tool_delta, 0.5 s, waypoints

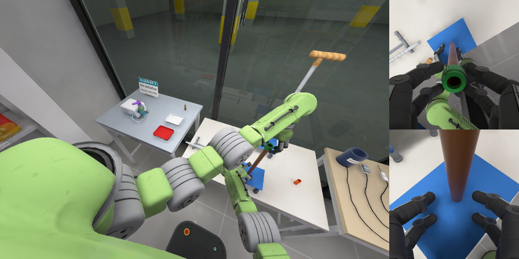R 338 842 357, 63 74 23, 34 0 -94, 51, tips 19 -34 147, 18 33 147, -18 35 146, -18 -35 146. L 368 534 362, 1 100 -2, 54 -3 -84, 29, tips 18 23 146, 18 -22 146, -18 -22 146, -18 22 146. Base. Camera 1663, 0 75 66, 100 0 0

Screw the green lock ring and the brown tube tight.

R494505506500500500501t500500500i500500500m500500501r500503500 L501500502500501449499t500500500i500500500m500500500r500501500 B500500500
